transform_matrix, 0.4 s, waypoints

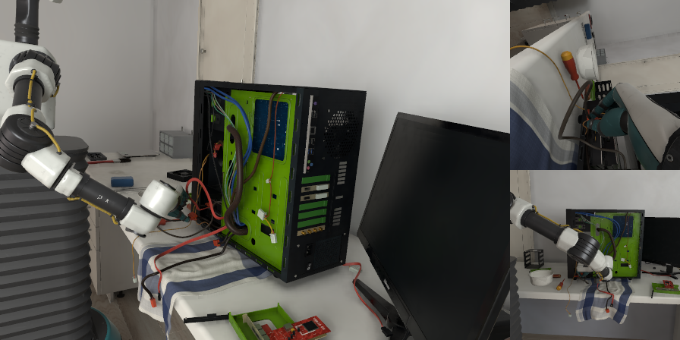R 377 -414 804, 69 23 -69, -3 96 29, 0, tips 14 39 126, 16 53 126, 6 45 63, -11 43 56, -22 42 51. Camera -17 -1414 1188, 52 83 -21, 85 -52 6
matrix: -0.724 -0.031 0.689 0.377 0.180 0.956 0.232 -0.414 -0.666 0.292 -0.686 0.804; gripper: 0.000; thumb: 0.014 0.039 0.126; index: 0.016 0.053 0.126; middle: 0.006 0.045 0.063; ring: -0.011 0.043 0.056; little: -0.022 0.042 0.051

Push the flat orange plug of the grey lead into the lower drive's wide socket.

matrix: -0.747 -0.004 0.664 0.387 0.191 0.956 0.221 -0.414 -0.636 0.292 -0.714 0.809; thumb: 0.016 0.052 0.121; index: 0.018 0.040 0.121; middle: 0.006 0.044 0.063
